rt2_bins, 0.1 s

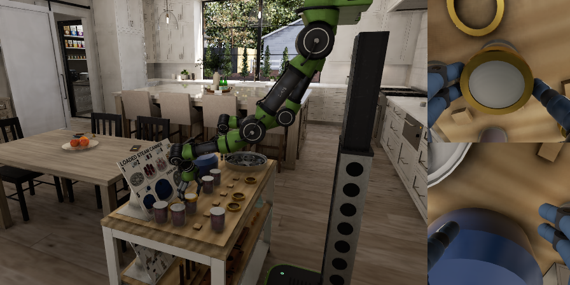R 580 -221 939, -1 1 -100, -46 89 2, 84, tips 0 -51 145, 12 50 147, -12 50 147. L 560 257 892, 2 2 -100, -42 -91 -3, 65, tips 0 40 144, 12 -42 146, -12 -42 146. Base. Camera 16 1293 1516, 36 -88 -29, -92 -38 0

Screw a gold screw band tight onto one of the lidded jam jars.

0 128 128 128 128 128 128 85 128 128 128 128 128 128 128 128 128 129 128 130 128 128 128 120 128 129 128 128 127 128 128 127 128 128 128 128
